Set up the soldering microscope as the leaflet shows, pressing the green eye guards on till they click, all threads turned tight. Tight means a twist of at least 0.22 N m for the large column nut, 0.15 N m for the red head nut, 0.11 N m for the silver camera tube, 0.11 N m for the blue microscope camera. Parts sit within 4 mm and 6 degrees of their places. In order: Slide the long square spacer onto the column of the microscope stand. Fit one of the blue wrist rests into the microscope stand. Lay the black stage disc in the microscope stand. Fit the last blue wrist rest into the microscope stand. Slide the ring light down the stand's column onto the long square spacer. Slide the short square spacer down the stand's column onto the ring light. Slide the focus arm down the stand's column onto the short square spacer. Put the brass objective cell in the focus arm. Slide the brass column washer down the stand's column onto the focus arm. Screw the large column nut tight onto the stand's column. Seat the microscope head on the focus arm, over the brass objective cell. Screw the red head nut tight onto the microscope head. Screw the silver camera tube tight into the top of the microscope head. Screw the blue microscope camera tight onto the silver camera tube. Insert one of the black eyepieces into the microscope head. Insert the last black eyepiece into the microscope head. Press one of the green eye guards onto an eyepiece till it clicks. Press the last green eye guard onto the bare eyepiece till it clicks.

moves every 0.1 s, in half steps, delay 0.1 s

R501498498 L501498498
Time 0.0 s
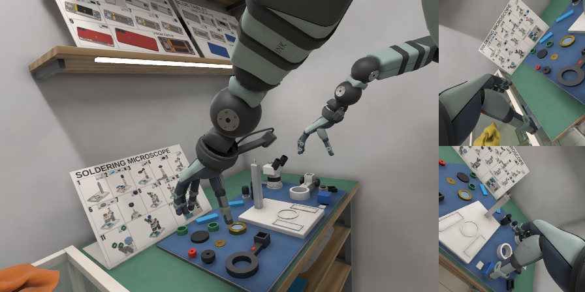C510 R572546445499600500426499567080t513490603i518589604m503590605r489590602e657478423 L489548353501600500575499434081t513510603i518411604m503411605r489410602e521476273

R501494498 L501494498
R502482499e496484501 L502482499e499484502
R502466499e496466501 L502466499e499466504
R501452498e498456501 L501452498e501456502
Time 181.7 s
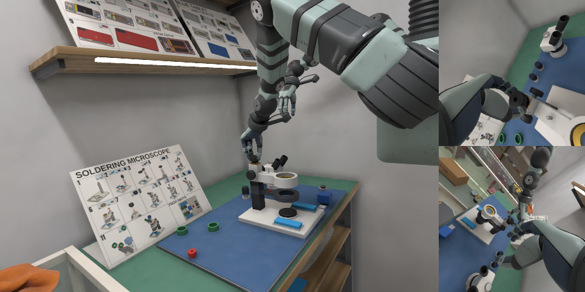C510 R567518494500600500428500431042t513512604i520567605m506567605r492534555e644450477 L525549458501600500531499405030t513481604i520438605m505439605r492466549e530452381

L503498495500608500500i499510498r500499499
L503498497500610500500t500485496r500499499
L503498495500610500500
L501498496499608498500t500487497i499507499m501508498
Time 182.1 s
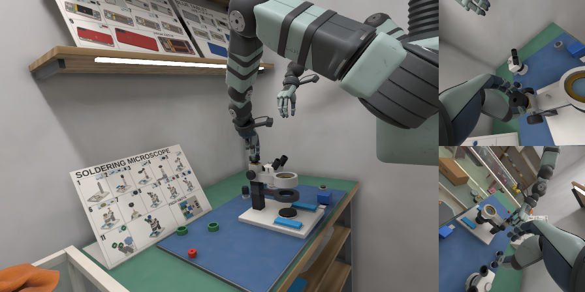C510 R567518494500600500428500431042t513512604i520567605m506567605r492534555e645450477 L525549458500600499453500412030t513481604i520439605m504439605r492465548e521460379

L501498496500608500500t500489498i499506499m501507498r499499499
L501498496500608500500t500487497
L501498496500606500500t500489498
L500498494500600500500
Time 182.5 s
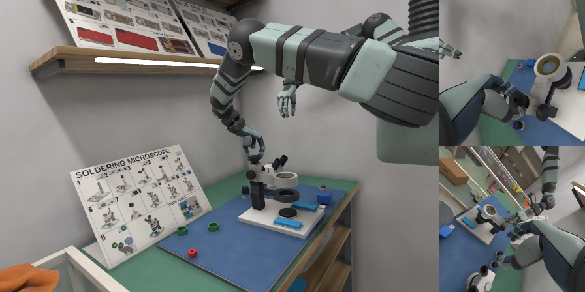C510 R567518494500600500428500431042t513512604i520567605m506567605r492534555e645450477 L525549458500600499404500473030t513482604i520439605m505439605r491464547e521473390

L500498494500564500500t500487497
L500498494500524500500t500488497
L500498494500504500500
hold
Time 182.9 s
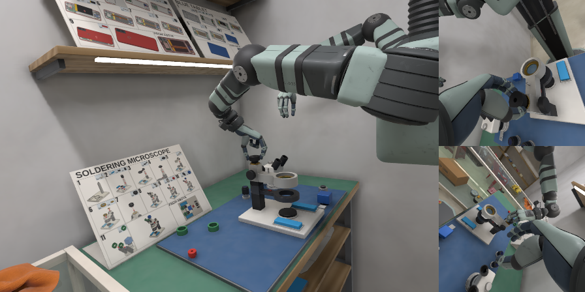C510 R567518494500600500428500431042t513512604i520567605m506567605r492534555e645450477 L525549458500600500400500502030t513482604i520439605m505439605r491464547e522480395

Lt500487497
Lt500486497i500507499m500508498
Lt500488498i500505499m500506498
L501498496500498500500t500496500i500502500m500502500
L501498496500494500500t500501500i499499500m500499500
L500498494500490500500
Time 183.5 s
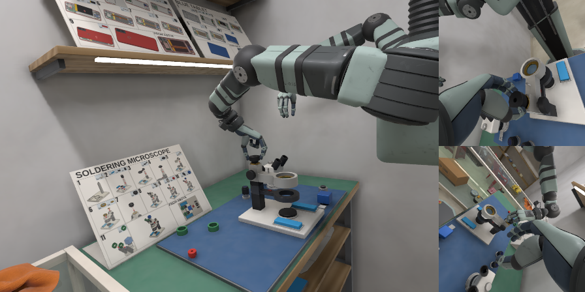C510 R567518494500600500428500431042t513512604i520567605m506567605r492534555e645450477 L525549458500600499400500501031t512483605i520439605m505439606r491464547e522480395

L500498494500482500500t500501500i499499500m500499500
L501498496500462500500i500499500m500499500
L501500498500442500500t501503500i500497500m500497500
L501498496500420500500t501505500i500495500m500495500r500501502
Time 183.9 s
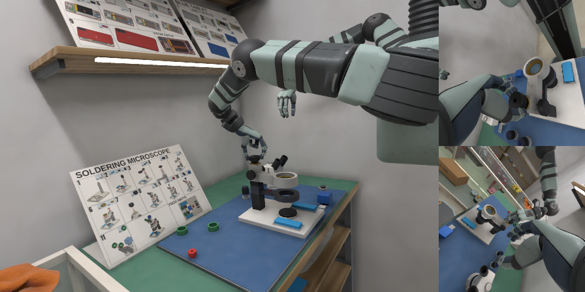C510 R567518494500600500428500431042t513512604i520567605m506567605r492534555e645450477 L525549458500600499402500479035t512484605i520437605m505437606r491464547e521474390

L501498496500402500500i500497500r501502505e487440441
L501498496500394500500t500502500i500498500r501502506
L501498498501394502500m501500500r500501505
L502498499501394502500r500500504
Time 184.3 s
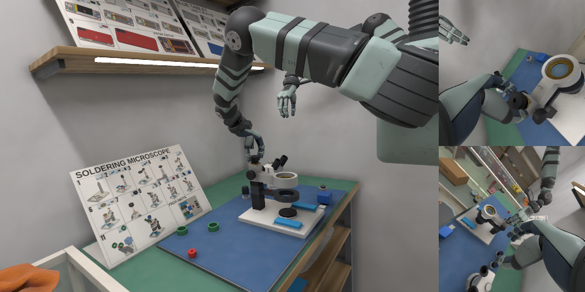C510 R567518494500600500428500431042t513512604i520567605m506567605r492534555e645450477 L525549457501600498441499419043t513488605i520433605m505432606r492466552e520461379

L502498499502394501500
L499500498502394501500
L499498498500392500500
L502498499500392500500
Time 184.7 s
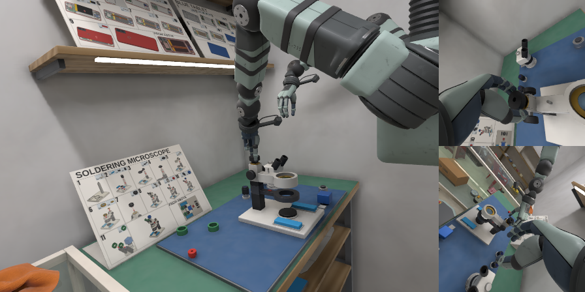C510 R567518494500600500428500431042t513512604i520567605m506567605r492534555e645450477 L525549457501600499516499401043t513488605i520433605m506433606r492466555e529453381

L502498499501396502500
L500498500502412501500e560510557
L499498498502432499500
L499500496500462500500
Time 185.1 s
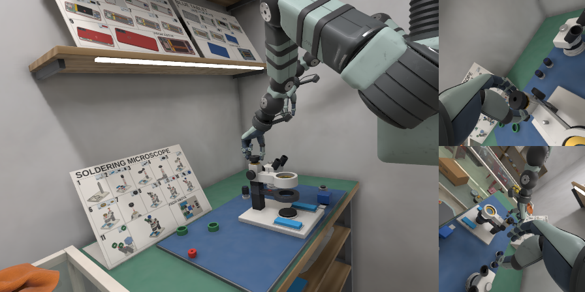C510 R567518494500600500428500431042t513512604i520567605m506567605r492534555e644450477 L526549458501600501579500439043t513488605i520433605m506433606r492466555e542453391

L499500496500486500500
hold
hold
L501498498
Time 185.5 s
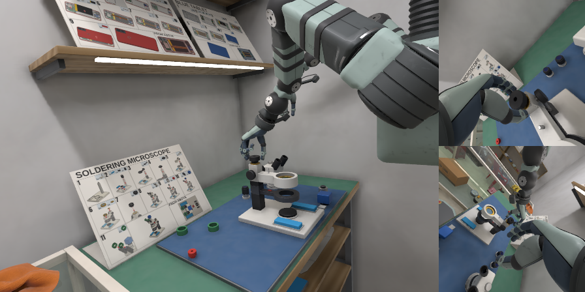C510 R567518494500600500428500431042t513512604i520567605m506567605r492534555e644450477 L525549457501600501583500444043t513488605i520433605m506433606r492466555e543453393

hold
hold
L500498500
hold
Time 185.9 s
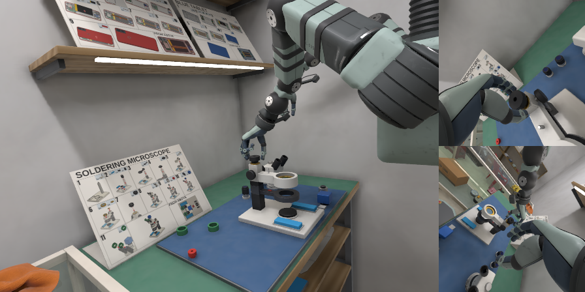C510 R567518494500600500428500431042t513512604i520567605m506567605r492534555e644450477 L526548458501600500583500444043t513488605i520433605m506433606r492466555e543453393

hold
L501500496
hold
Lt500496500i500504500m500504500
Lt500495500i500505500m500506500
Lt500495500i500505500m500506500
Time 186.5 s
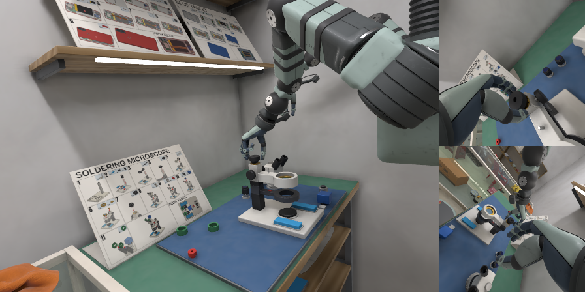C510 R567518494500600500428500431042t513512604i520567605m506567605r492534555e644450477 L526549458501600500582500443039t513487605i520435605m506435606r492466555e543453393

Lt500495500i500505500m500501499
Lt500496500i500505500
Lt500500499i500501500m500502499
Lt500494499i500504499m499506499
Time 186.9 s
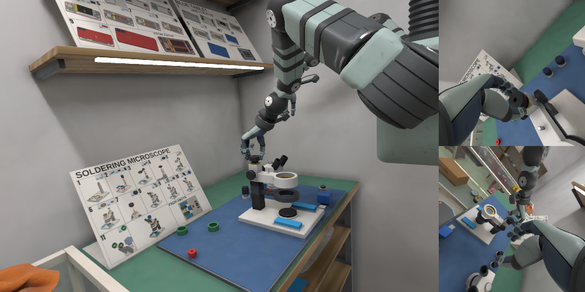C510 R567518494500600500428500431042t513512604i520567605m506567605r492534555e644450477 L525549458501600500583500444032t513482604i520439606m505437605r492466555e543453393

Lt501487497i499507498m499509498r500500498
Lt501483496i499509498m499510497
Lt501487497i499507498m500508498r500500498
L501498496500514500500t501490498i499506499m500506499r500500498
L501498496500536500500r500500498
L501498496500562500500t501488498i500507499m500508498r500500498
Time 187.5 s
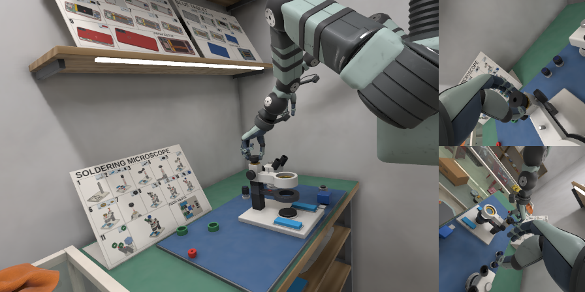C510 R567518494500600500428500431042t513512604i520567605m506567605r492534555e645450477 L525549458501600500575500434031t513482604i519439605m505438605r492466552e541452391

L501498496500586500500t500490498m500507498r500500498
L501498496500602500500r500500498
L501498498500608500500t500488498m501508498r500500498
L501498498501608498500t500487497i499508498r500499498
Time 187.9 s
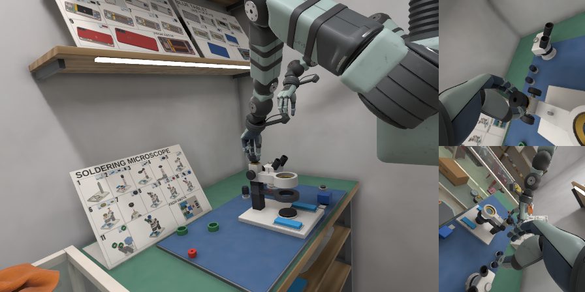C510 R567518494500600500428500431042t513512604i520567605m506567605r492534555e645450477 L525549458501600499505499400031t513482604i520439605m505438605r492466549e527453380

L503498497501608498500t500488497m500507498r500499498
L503498497502610499500t500490498i499506499
L501498498502608501500m500506498r500499499
L501498496501608502500t501489498
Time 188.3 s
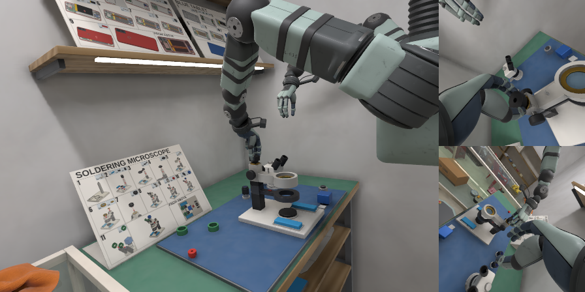C510 R567518494500600500428500431042t513512604i520567605m506567605r492534555e645450477 L525549458500600500431500427031t513482604i520439605m505439605r492464547e520462381

L501498496500608500500
L501498496500598500500
L501498496500580500500t500488498
L501498496500552500500t500487497i499506499m500506499
